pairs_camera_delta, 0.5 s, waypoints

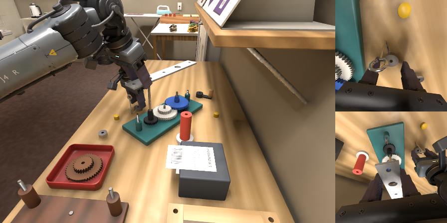R -78 -91 545, 29 59 75, -74 -36 57, 42. L -122 -37 753, 12 76 64, -70 -39 59, 49. Base. Camera 409, 0 -84 -54

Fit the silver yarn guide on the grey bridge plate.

R: position x=+0 y=+44 z=+28 rotation rx=+0.2 ry=+0.1 rz=-0.2 grip=-10 | L: position x=+0 y=+15 z=+8 grip=-40 | base forward=+0 left=+0 turn_left=+0.0
